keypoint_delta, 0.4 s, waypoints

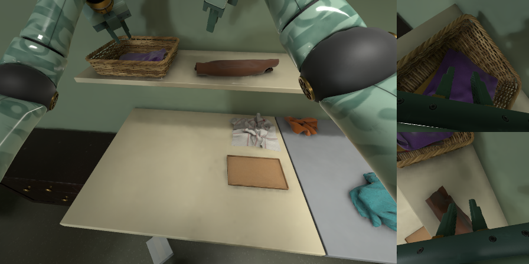R 40 98 525, -13 81 57, 33 -51 79, 24. L -260 152 603, -4 79 61, 86 -28 43, 31. Base. Head 6 46. Camera 1405, 0 72 70, 100 0 0

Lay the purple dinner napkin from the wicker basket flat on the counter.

R500500500 L504550549496502498482473529 B500500500
